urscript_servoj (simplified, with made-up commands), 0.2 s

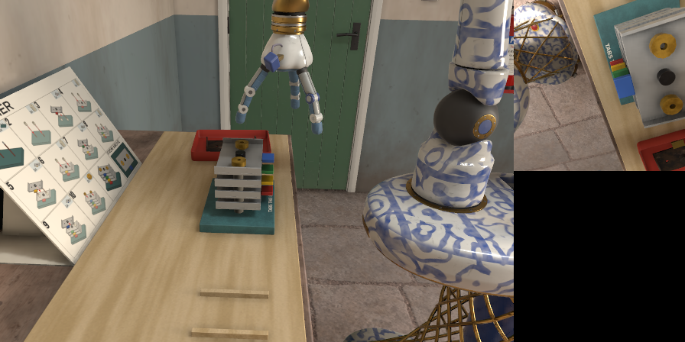R joints -17 0 -11 110 0 69 53, 412 33 242, 0 0 -100, 67 -74 0, 142, tips 0 -83 146, 71 41 147, -71 41 147. Torso joints 526. Base. Camera 440 758 487, 3 -89 -45, -100 -4 2
servoj([-0.2903, 0.0039, -0.1944, 1.9242, -0.0022, 1.2125, 0.9281])
rq_move(0)
set_thumb([0.000, -0.083, 0.146])
set_index([0.071, 0.041, 0.147])
set_middle([-0.071, 0.041, 0.147])
set_torso([0.526])
set_base([0.000, 0.000, 0.0000])

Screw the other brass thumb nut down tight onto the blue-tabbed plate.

halt
